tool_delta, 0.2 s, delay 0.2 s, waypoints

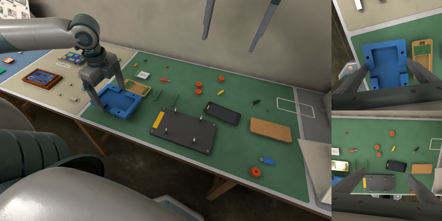R 183 233 442, 0 100 0, 88 0 -48, 128. L -214 457 421, 1 100 0, 46 0 89, 116. Base. Camera 512, 0 79 61, 100 0 0

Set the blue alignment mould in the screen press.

R500500500500500500500 L378509468500501500492 B500500500
